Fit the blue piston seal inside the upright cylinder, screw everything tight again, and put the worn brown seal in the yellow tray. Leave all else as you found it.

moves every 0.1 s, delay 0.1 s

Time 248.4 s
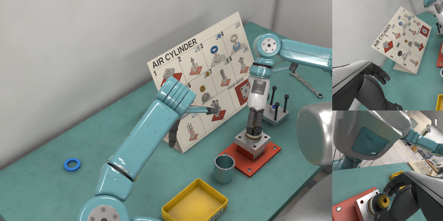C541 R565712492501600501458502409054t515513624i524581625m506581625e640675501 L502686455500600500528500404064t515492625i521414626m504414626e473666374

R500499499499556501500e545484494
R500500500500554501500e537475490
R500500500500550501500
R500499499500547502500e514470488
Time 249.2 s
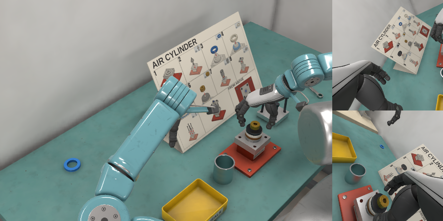C541 R565712491501600500406500534058t515510624i524583625m506583625e660657495 L502686455500600500528500404064t515492625i521414626m504414626e474665374

R499499500
R500500500500502500500
hold
hold
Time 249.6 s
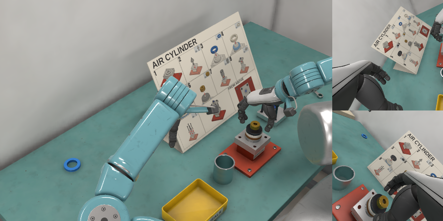C541 R565712491500600500417500556058t515510624i524583625m506583625e657654494 L502686455500600500528500404064t515492625i521414626m504414626e474665374

R500508500
R500515500e498502501
R500516500e496503501
R500512500
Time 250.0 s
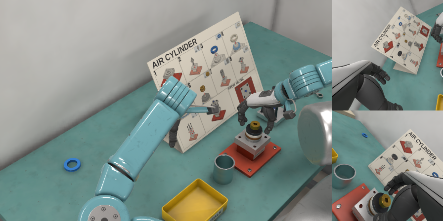C541 R565716491500600500417500556058t515510624i524583625m506583625e656655495 L502686455500600500528500404064t515492625i521414626m504414626e473666374

R500507499499500500500
hold
hold
Rt500504500i500497500m500497500
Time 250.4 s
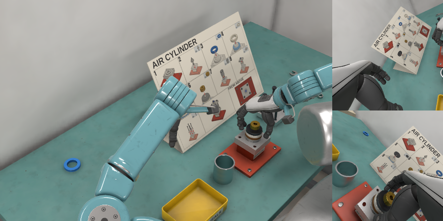C541 R565718491500600500417500556058t515510624i524583625m506583625e656656495 L502686455500600500528500404064t515492625i521414626m504414626e474666374

Rt500510500i500492500m500492500
Rt500502500i500499500m500499500
Rt501505500i500498500m500498500
Rt500501500i500497500m500498500
Rt500504500i500495500m500495500
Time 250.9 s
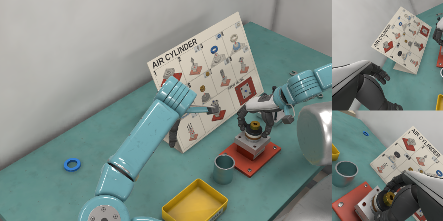C541 R565718491500600500417500556048t515516624i524579625m506579625e656656495 L502686455500600500528500404064t515492625i521414626m504414626e474666374

Rt500504500i500495500m500495500
Rt500499500i499500500m500495500
Rt500504500i499498500m500499500
Rt501509499i499495499m500498499
Rt501515498i500493499m500496499
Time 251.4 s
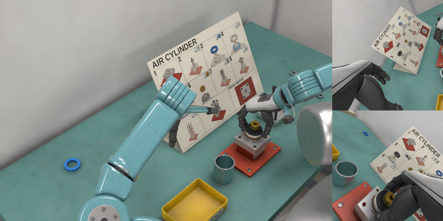C541 R565718491500600500417500556044t515516625i524576626m506575625e656656495 L502686455500600500528500404064t515492625i521414626m504414626e474666374

Rm500495499
Rt501514498i499492499m500493499
R500498501
R500496501
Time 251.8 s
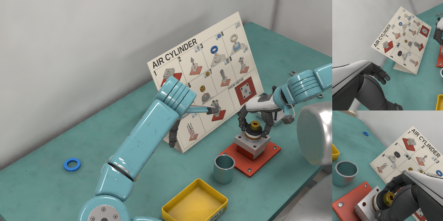C541 R565718491500600500417500556042t515518625i524575626m506575625e656656495 L502686455500600500528500404064t515492625i521414626m504414626e474666374

R500492500
R500489499
R500492500
hold
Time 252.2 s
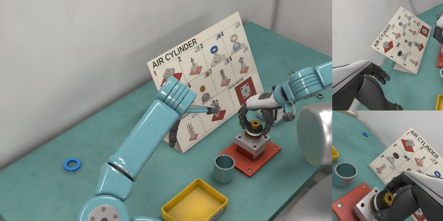C541 R565715491500600500417500556042t515518625i524575626m506575626e657655494 L502686455500600500528500404064t515492625i521414626m504414626e474666374

R500499500
hold
hold
R500494500 L512503506500502500500i500499500
R500489500 L525506514500504500500t501496500i500502500m500502500
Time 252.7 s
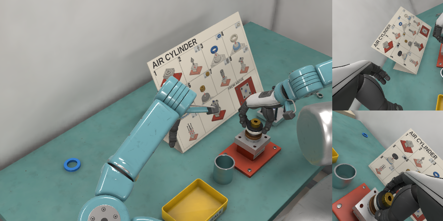C541 R565714491500600500417500556042t515518625i524575626m506575626e657654494 L503686455500600500528500404064t515492625i521414626m504414626e474666375

R500484500 L536509520500506500500t500499500i500501500
R503481501 L543512524500507500500t500499500i500500499
R515477503500502500500 L548513526500508500500t500494499i500504499m500503499e516494539
R530477506500505500500 L550513527500508500500t500500499i500499500m500501500e519493539
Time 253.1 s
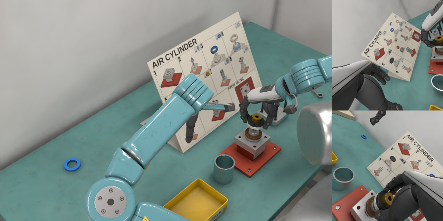C541 R565709491500600500417500556042t515518625i524575626m506575626e658653493 L516689463500600500520500402061t515491625i521415626m504416626e477665385

R544483508500507500500 L551513527500508500500t500501500i500500501m500499500
R551491510500508499500e548509487 L551513528500508500500i500499500
R550495510500508499500e546515487 L550513528500508499500
R546497508500507500500e541525490 L550513527501508499500
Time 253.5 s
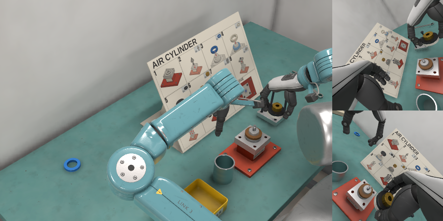C541 R584701496500600500424500565042t515518625i524575626m506575626e679656488 L539696477500600499507499400060t515490625i521416625m504416625e489663407

R540498508500506500500 L549515527501508500500
R533499507500506499500 L548517526501508500500
R519499504 L540522521501507500500
R506499501 L529526516501505500500
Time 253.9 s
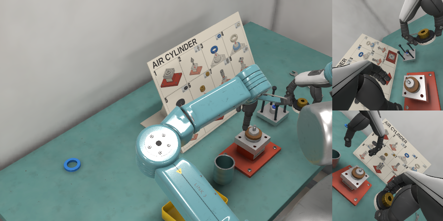C541 R600701499500600500430500571042t515518625i524575626m506575626e690664485 L560702488500600499495499400060t515490625i521415625m504415625e502666421

L515528509
L505526503500501499500e501511504
L500523500
L499520500
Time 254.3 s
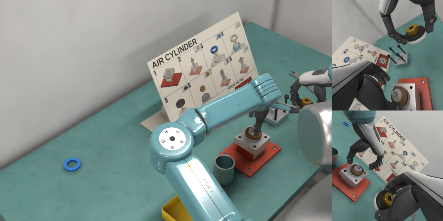C541 R600701499500600500430500571042t515518625i524575626m506575626e690664485 L565712491500600499492499400060t515490625i521415625m504415625e504670424

L500516500
L500511500t500498500i500503500m500503500
L500506499t500492500i500509500m500509500
Lt500488500i500512500m500512500
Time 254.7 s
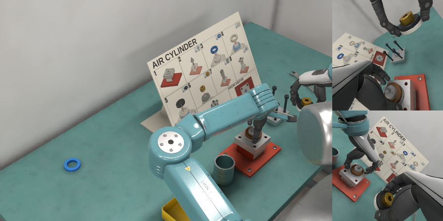C541 R600701499500600500430500571042t515518625i524575626m506575626e690664485 L565720491500600499492499400058t515489625i521417625m504417626e503674424

Lt500497499i500502500m500501499
Lt501494499i500503500m500500499
Lt501489498i500506499m500501499
Lt501488499i500508499m500504500
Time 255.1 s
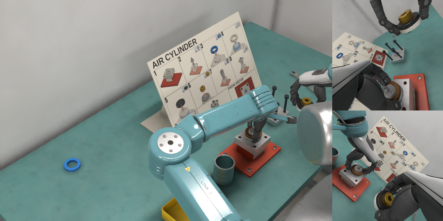C541 R600701499500600500430500571042t515518625i524575626m506575626e690664485 L565720491500600500492500400046t515484624i521423625m504422625e503674424

Lt501488498i500510498m500505499
Lt501488498
Lt501487498
Lm500504500
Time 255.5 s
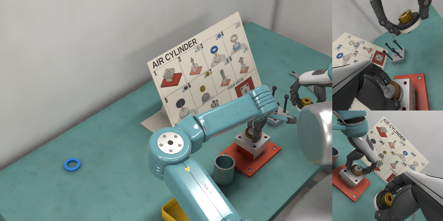C541 R600701499500600500430500571042t515518625i524575626m506575626e690664485 L565720491500600500492500400043t515482624i522424625m504425625e503674424

Li499509499
L500496500
L500488500
L500478500
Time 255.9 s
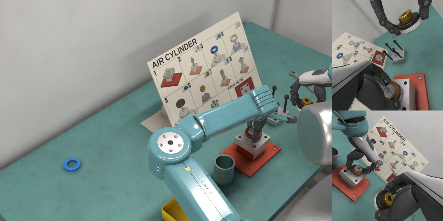C541 R600701499500600500430500571042t515518625i524575626m506575626e690664485 L565719491500600500492500400043t515482624i521424625m504425625e503673424

L500469500
Rt500514498i500493499m500494498 L493470492500503500500
L481479478500508500500e477490480
L469493465500512500500
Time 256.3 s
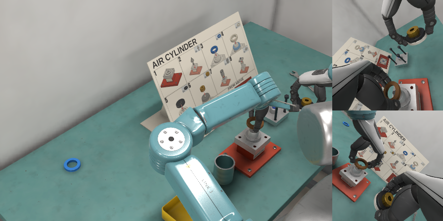C541 R601701499500600500430500571042t515518625i524575626m506575626e690664485 L564708490500600500491500400043t515482624i521424625m504425625e503669423

L463507457500515500500
L461517453500516500500
L460520452499517500500
L460520452499517500500e463521443
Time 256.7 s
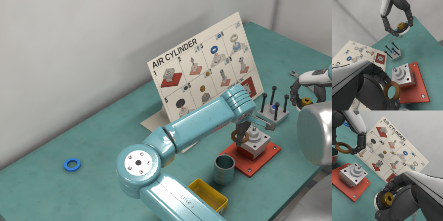C541 R600701499500600500430500571042t514518625i525575626m507575625e690664485 L548710471500600501468501405043t515482624i521424625m504425625e481675401

L460520453499517500500e469520439
L461520454499517500500e476520438
R500500500 L463520455499516500500e483519439
L466518459499514500500e490515444
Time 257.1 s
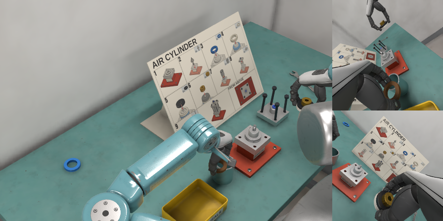C541 R600701499500600500430500571042t514518625i525575626m507575625e690664485 L534717454500600501449501414043t515482624i521424625m504425625e472681381

L471515465499513500500e495511452
L476512471499511500500e498507459
L480511476499508500500
Rt502514498 L486507484499506500500
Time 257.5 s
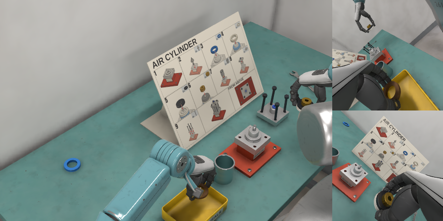C541 R600701499500600500430500571042t514518625i525575626m507575625e690664485 L521724437500600501433501426043t515482624i521424625m504425625e470687357

L494504492
Lt500487498m500504499
L500500500
hold
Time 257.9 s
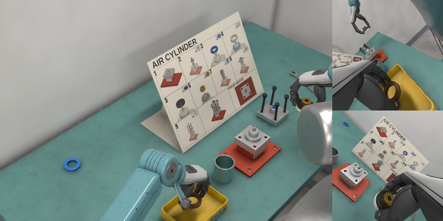C541 R600701499500600500430500571042t515518625i525575626m507575625e690664485 L519726434500600500430500429043t515482624i521424625m504425625e470687354

hold
hold
L500511500
L500522500
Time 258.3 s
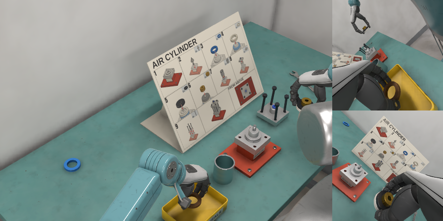C541 R600701499500600500430500571042t515518625i525575626m507575625e690664485 L519727434500600500430500429043t515482624i521424625m504425625e470688355

L500527499
L500525500
L501520500
L500514500t500490499i500507499m500503499
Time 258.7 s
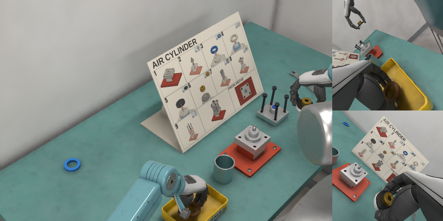C541 R600701499500600500430500571042t515518625i525575626m507575625e690664485 L519737434500600500430500429043t515482624i521424625m504425625e470691354

L500507500t500497500i500502500m500501500
Lt500501500i500499500m500499500
Lt500501500i500498500m500498500
L500501500t500501500i500498500m500498500
Lt500502500i500497500m500497500
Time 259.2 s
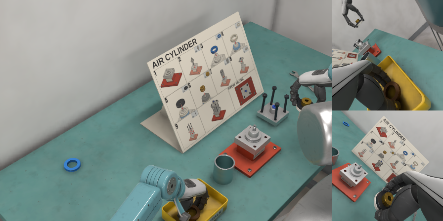C541 R600701499500600500430500571042t515518625i525575626m507575625e690664485 L519739434500600500430500429047t514484624i521422625m504423625e470692354

Lt500505500i500494500m500494500
Lt501506500i500494500m500493500
Lt501505500i500495500
Lt501503500i500497500m500496500
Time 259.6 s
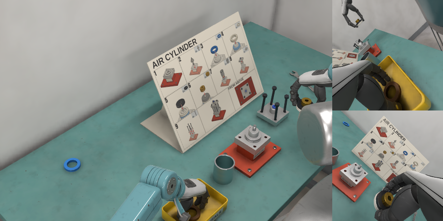C541 R600701499500600500430500571042t515518625i525575626m507575625e690664485 L519739434500600500430500429058t515489624i521417625m504417625e470692354

Lt501500500
Lt500499500m501498500
Lt500497500i500501500m501500500
Lt500492500i500505500m500503500
Lt500487499i500509500m500505500
Lt501486499i500509500m500505500
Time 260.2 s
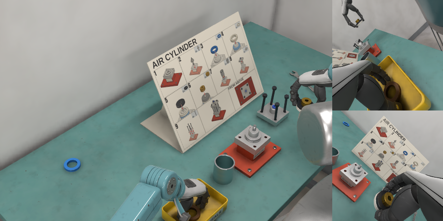C541 R600701499500600500430500571042t515518625i525575626m507575625e690664485 L519739434500600500430500429050t515484624i521420625m504418625e470692354

L500495500t500495500i500504500
L500486500t500502500i500501500
L500476500t500503500
L500470500
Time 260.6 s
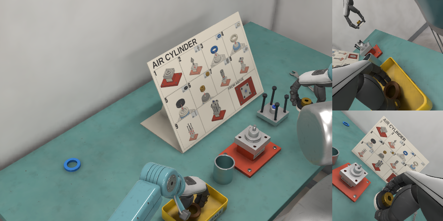C541 R600701499500600500430500571042t515518625i525575626m507575625e690664485 L519734434500600500430500429047t515483624i521421625m504421625e470690354

L492470504500496500500t500499500i500501500
L477474513500490500500i500499500
L462482520500484500500t500499500m500499500e500492501
L452493525500480500500t500501500i500498500m500498500e500495502
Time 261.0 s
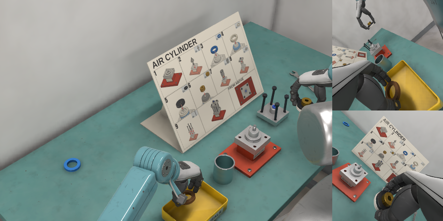C541 R600701499500600500430500571042t515518625i525575626m507575625e690664485 L510723439500600500440500420047t515483624i521420625m504421625e470687355

L447500527500478500500t500502500i500497500m500497500e500497505
L446504528500477500500t500507500i500495500m500494500
L446505529500477501500t500509500i500494500m500494500
L447505529500477501500i500496500m500496500
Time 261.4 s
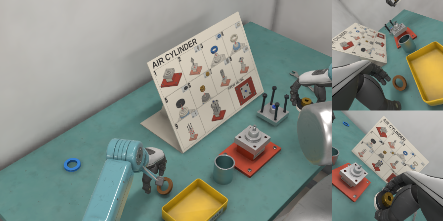C541 R600701499500600500430500571042t515518625i525575626m507575625e690664485 L487724450501600499468500405058t515488624i521415626m504415625e470687358

L446504528501477501500
L446504528501477501500t500502500
L446505529500478501500
L446505529500478501500e502497529
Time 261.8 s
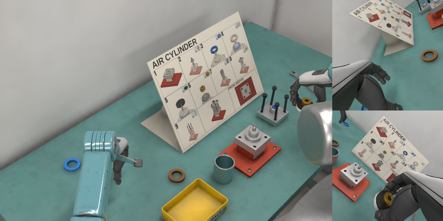C541 R600701499500600500430500571042t515518625i525575626m507575625e690664485 L468725460501600500497500400064t515492624i521414626m504414625e470687364

L448505528501478501500
L451504526501479502500
L456504524500481502500
L461503521500483501500
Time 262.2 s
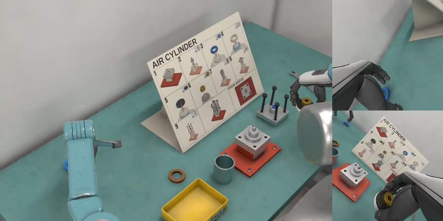C541 R600701499500600500430500571042t515518625i525575626m507575625e690664485 L446727471501600500527499404064t515493624i521414626m504414625e471687377

Rt502514497i498493499 L468503518501486501500
L474502514501489502500
L482502510500492502500
hold
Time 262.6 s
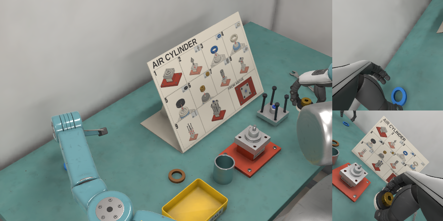C541 R600701499500600500430500571042t516518624i524575626m506575625e690664485 L433728477501600500546500411064t515493624i521414626m504414625e475686392

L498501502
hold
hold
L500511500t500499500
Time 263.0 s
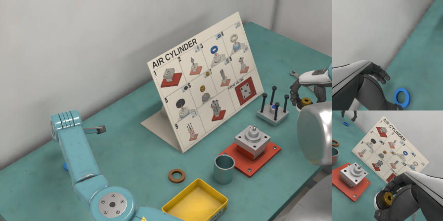C541 R600701499500600500430500571042t516518624i524575626m506575625e690664485 L432728478500600500546500411064t515493624i522414626m504414625e476686393

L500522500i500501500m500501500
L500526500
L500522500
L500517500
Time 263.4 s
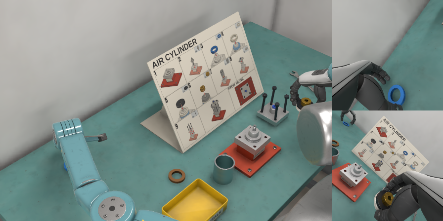C541 R600701499500600500430500571042t516518624i524575626m506575625e690664485 L432736478500600500546500411063t515492624i521414626m504414625e476690392

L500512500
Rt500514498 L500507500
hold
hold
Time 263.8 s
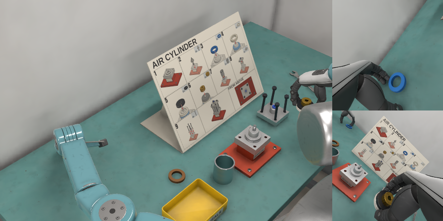C541 R601701499500600500430500571042t516518624i524575626m506575625e690664485 L432740478500600500546500411062t515492624i521415625m504414625e476692392

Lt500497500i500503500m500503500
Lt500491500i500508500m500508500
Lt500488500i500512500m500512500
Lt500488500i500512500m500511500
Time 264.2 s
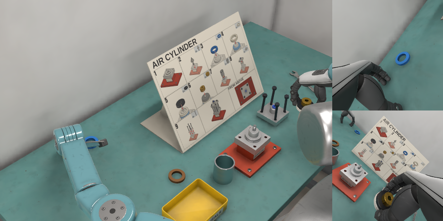C541 R601701499500600500430500571042t515518624i524575626m506575625e690664485 L432740478500600500546500411055t515488624i521418626m504420625e476692392

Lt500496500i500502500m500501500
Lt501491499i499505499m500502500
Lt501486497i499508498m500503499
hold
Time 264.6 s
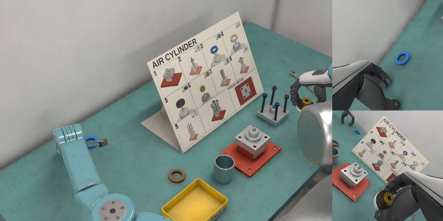C541 R601701499500600500430500571042t515518624i524575626m506575625e690664485 L432740478500600500546500411039t515480624i521427625m504426625e476692392

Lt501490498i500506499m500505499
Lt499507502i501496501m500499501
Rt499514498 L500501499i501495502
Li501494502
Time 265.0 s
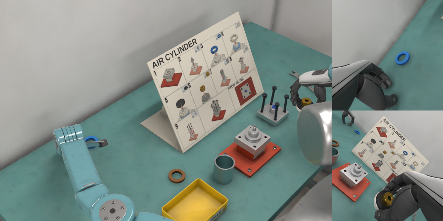C541 R600701499500600500430500571042t515518624i524575626m506575625e690664485 L432740478500600500546500411027t516472623i521431624m504430625e476692392

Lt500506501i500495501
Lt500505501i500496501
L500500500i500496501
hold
